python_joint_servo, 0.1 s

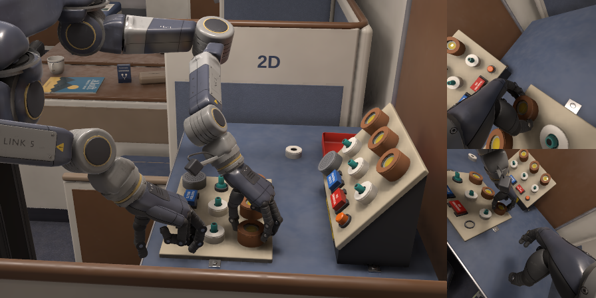R joints 94 103 -110 136 63 -34 35, 341 -251 131, 0 0 -100, 94 34 0, 68, tips 15 5 124, 24 88 126, 6 88 126, -10 40 66, -22 39 59. L joints 10 81 -109 91 42 -58 79, 482 -62 39, 0 0 -100, -93 38 0, 50, tips 16 -14 124, 24 -79 126, 7 -79 125, -10 -40 60, -21 -40 54. Torso joints 620. Base. Camera 490 -989 699, -6 89 -46, 100 7 0
right.servo_j([1.645, 1.800, -1.914, 2.372, 1.105, -0.587, 0.612])
right.gripper.move(0.068)
right.move_thumb(0.015, 0.005, 0.124)
right.move_index(0.024, 0.088, 0.126)
right.move_middle(0.006, 0.088, 0.126)
right.move_ring(-0.010, 0.040, 0.066)
right.move_little(-0.022, 0.039, 0.059)
left.servo_j([0.179, 1.416, -1.903, 1.589, 0.728, -1.021, 1.374])
left.gripper.move(0.050)
left.move_thumb(0.016, -0.014, 0.124)
left.move_index(0.024, -0.079, 0.126)
left.move_middle(0.007, -0.079, 0.125)
left.move_ring(-0.010, -0.040, 0.060)
left.move_little(-0.021, -0.040, 0.054)
torso.move(0.620)
base.move(0.000, 0.000, 0.000)

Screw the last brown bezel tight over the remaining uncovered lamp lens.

right.servo_j([1.646, 1.801, -1.912, 2.374, 1.105, -0.587, 0.613])
right.move_index(0.023, 0.088, 0.125)
right.move_middle(0.006, 0.089, 0.126)
right.move_little(-0.021, 0.039, 0.060)
left.servo_j([0.251, 1.464, -1.947, 1.577, 0.880, -0.750, 0.996])
left.gripper.move(0.035)
left.move_thumb(0.015, -0.034, 0.121)
left.move_index(0.023, -0.068, 0.124)
left.move_middle(0.006, -0.068, 0.123)
left.move_ring(-0.010, -0.041, 0.057)
left.move_little(-0.021, -0.041, 0.052)
